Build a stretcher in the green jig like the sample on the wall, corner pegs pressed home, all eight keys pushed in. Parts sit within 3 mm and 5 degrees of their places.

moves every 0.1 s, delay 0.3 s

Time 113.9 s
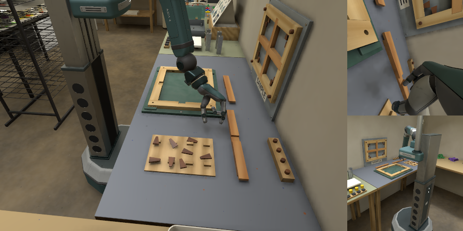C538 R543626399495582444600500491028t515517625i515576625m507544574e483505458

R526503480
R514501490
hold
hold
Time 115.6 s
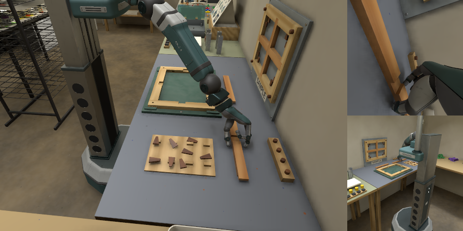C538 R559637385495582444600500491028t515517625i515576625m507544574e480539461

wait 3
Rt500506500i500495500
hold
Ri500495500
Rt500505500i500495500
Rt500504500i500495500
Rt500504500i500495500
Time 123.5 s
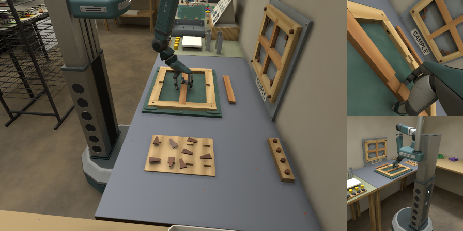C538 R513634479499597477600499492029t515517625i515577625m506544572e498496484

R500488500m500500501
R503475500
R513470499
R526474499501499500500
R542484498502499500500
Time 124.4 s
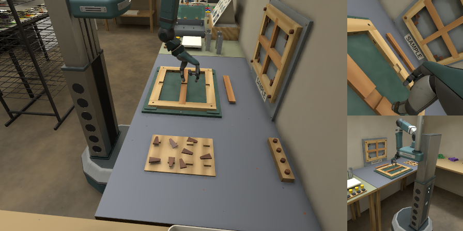C538 R526622478500598479600499493028t515517625i515577625m506543574e496482489

R558500499
R558500499502501500500
R553503499502501500500
R536512499
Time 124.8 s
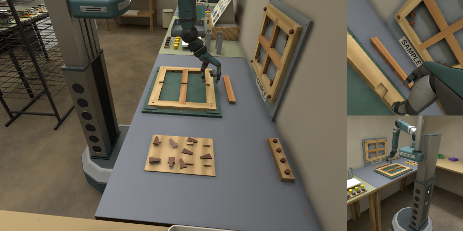C538 R548622476499598482600500494028t515517625i515577625m506543574e497485491

R518519500501500499500
R506514500
R502505500500500499500
hold
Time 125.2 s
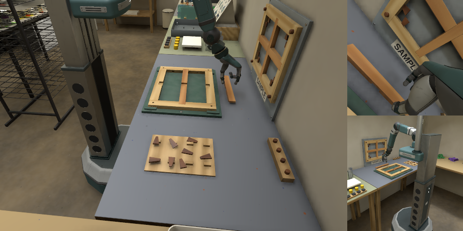C538 R569625475498599485600501493028t515517625i515577625m506543574e500494493

hold
R499510500
R499520499
R499522499
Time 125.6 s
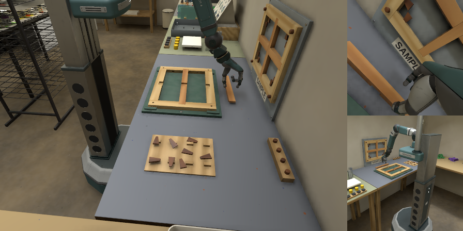C538 R571628475498599485600500493028t515517625i515577625m506543574e501499493

R500518500
R500510500
hold
R500500500
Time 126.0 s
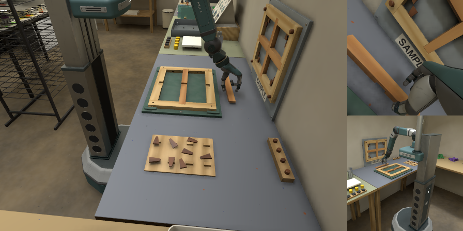C538 R571635475498599485600501493028t515517625i515577625m506543574e502505492

hold
Rt500505500i500495500
hold
Rt500505500i500495500
Rt500505500i500495500
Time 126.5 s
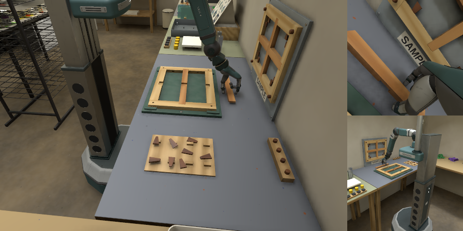C538 R571637475499599485600500493027t515517625i515576625m506543574e502507492

Rt500505500i500495500
Rt500505500i500495500
Rt500505500i500495500
Rt500501500i500499500
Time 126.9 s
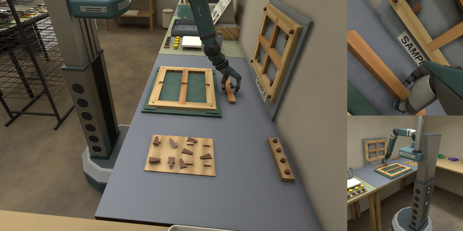C538 R571637475499599485600500493018t515524625i515569625m506543574e502507492

Rt502518494i503482494m500500498
Rt504536485i506465484m500500497
R500498500t506547474i509455473m500500497
R500487500t506546476m500500497
R500474500t506545475i508455473m500500497
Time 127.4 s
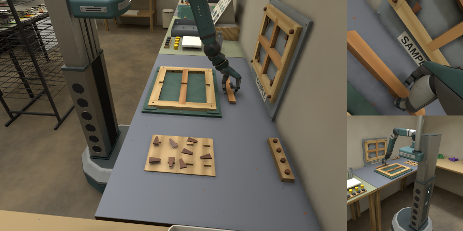C538 R571637475499599485600500493013t515527624i516566625m506543573e502507492

R499465500m500500497
R497463501501501500500t507544476m500500497
R488467508506506502500
R477474517511512505500i509453472m500500497
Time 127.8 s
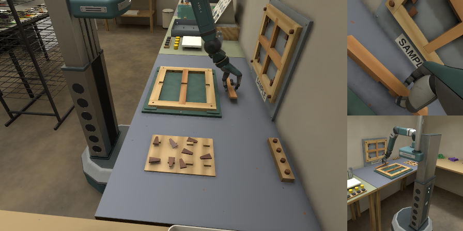C538 R571630475499599485600500493011t515530624i516567625m507543570e501498493

R467484526515517508500
R459492531518521510500m500500497
R455497534518524511500
R454499535517525512500
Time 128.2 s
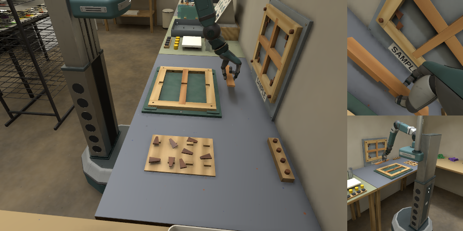C538 R564617480494600496598505482010t515530623i515568625m507543566e498484495

R453499536515525513500m500501499
R453499537513525513500
R453498538511525513500
R452498538510524514500
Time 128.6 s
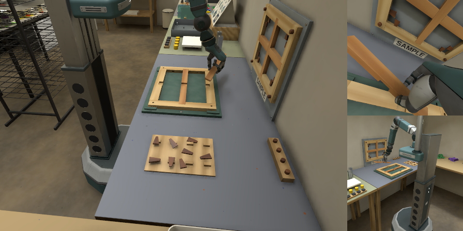C538 R545616496483595526584528453010t515530623i515568625m507543564e496475500

R451498538507523515500
R451498539505523515500
R451498539503521515500
R452498540500519515500
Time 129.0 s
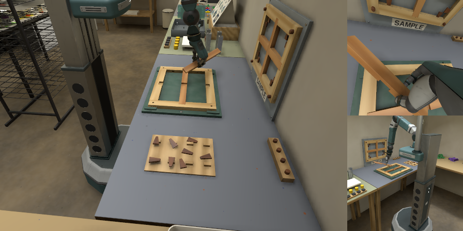C538 R525614513480586548556550434011t516530623i515568625m507544563e494470509

R452498540498518515500
R452497540495516514500
R452497540493513513500
R452497539490510512500
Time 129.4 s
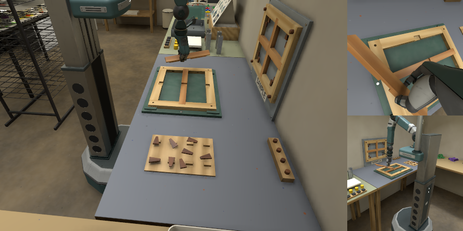C538 R505613531478579557522561424011t516530623i515568625m507544563e492467523

R452497539488507511500
R453496539485505509500
R454496540483502507500
R455496540482500504500
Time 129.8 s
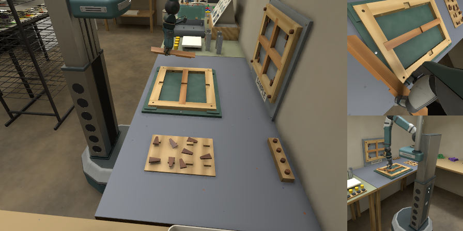C538 R484612549474581552496553415011t516530623i515568625m507544563e485465545

R459496536483499501500t505542477m500501499
R465497530485498499500
R475498522489498498500
R485499515493499498500
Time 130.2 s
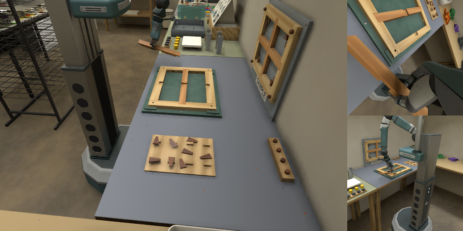C538 R464611566469590531489529405011t516530623i515568625m507544563e468467569

R494499508496499499500
R499500502
hold
R501500499501500500500
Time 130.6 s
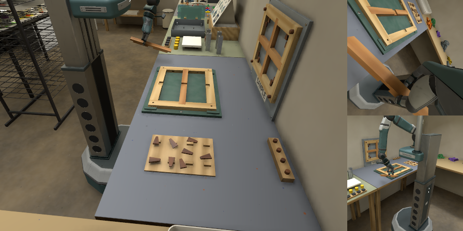C538 R455610574471594516491514401011t515530623i515568625m507545562e458469578

hold
hold
hold
B500500495
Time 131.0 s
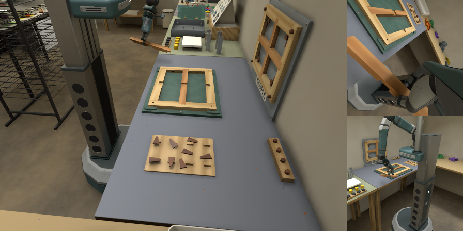C538 R455610574470594516491514401011t515530623i515568625m507545562e459469578

B499500486
B499500476
B498500466
B498500457
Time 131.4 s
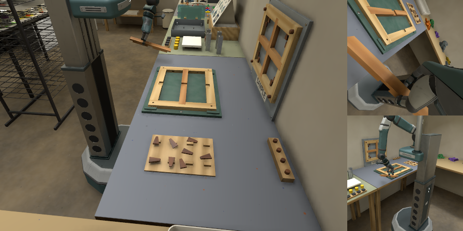C538 R455610573471594517490514402011t515530623i515568625m507545562e460469577

B497500449
B497500442
B497500435
R501500499 B497500429
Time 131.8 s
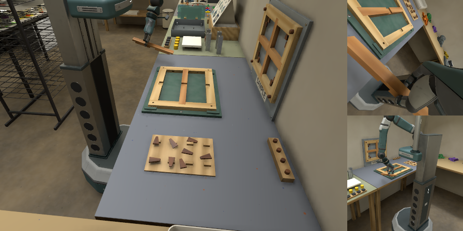C538 R461610567473594520478514403011t515530623i515568625m507545562e466469570

B496500424
B496500421
R499499500 B496500419
B496500418
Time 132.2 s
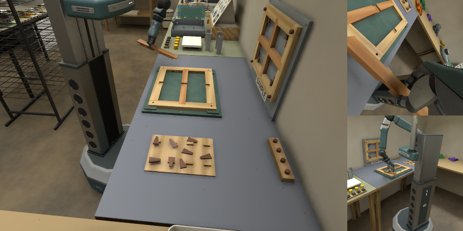C538 R469610554477594525459514410011t515530623i515568625m507545562e474469556

B495500417
B495500419
B496500422
B496500426
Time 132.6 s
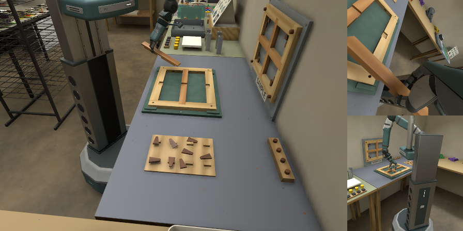C538 R475610538484594530438514423011t515530623i515568625m507545562e480469539

B496500430
B497500436
B497500443
B497500452
